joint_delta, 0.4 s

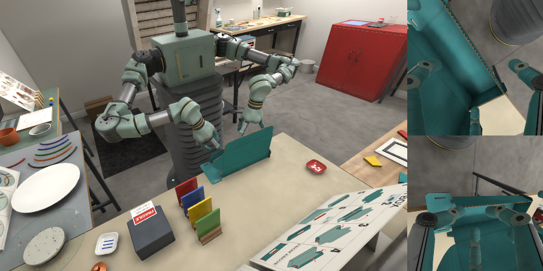R joints 67 43 -76 122 100 -86 36, 427 -87 960, 8 41 -91, 41 82 40, 39, tips 0 -28 147, 24 14 147, -24 14 147. L joints 76 31 -82 109 111 -100 98, 461 70 965, 1 -20 -98, -99 15 -4, 119, tips 0 68 147, 59 -34 146, -58 -34 147. Torso joints 434. Base. Camera 987 -421 1549, -69 35 -63, 50 86 -7

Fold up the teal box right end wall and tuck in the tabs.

R264666619541387796156501t500499500i500500500m500500500 L502376422362482448586501t500501500i500500500m501500500 T499 B500500500
